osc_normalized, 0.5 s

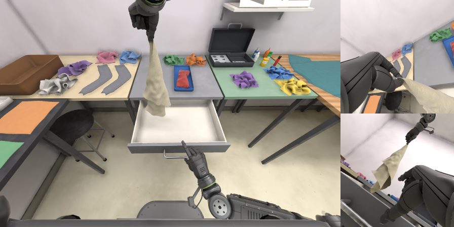R 342 -62 784, 81 40 -44, 40 17 90, 58, tips 12 -10 103, 13 85 105, 5 36 63, -8 34 56, -18 33 50. L 550 63 1142, 20 10 -98, -87 -45 -22, 0, tips 13 -36 102, 14 -43 104, 5 -38 52, -9 -36 47, -18 -35 43. Base. Head 0 49. Camera 131 -1 1269, 66 0 -75, 0 -100 0

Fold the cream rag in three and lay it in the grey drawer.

[0.100, -0.147, 0.144, 0.175, 0.249, 0.118, -0.21, 0.000, 0.053, 0.013, -0.003, -0.046, 0.013, 0.000, 0.001, -0.006, 0.001, 0.001, -0.008, 0.000, 0.000, 0.000, -0.052, -0.015, 0.016, -0.011, -0.092, -0.448, 1.00, 0.000, 0.000, 0.000, 0.000, 0.000, 0.000, 0.000, 0.000, 0.000, 0.000, 0.000, 0.000, 0.000, 0.000, 0.000, 0.000, 0.000, 0.000, 0.000, 0.000]
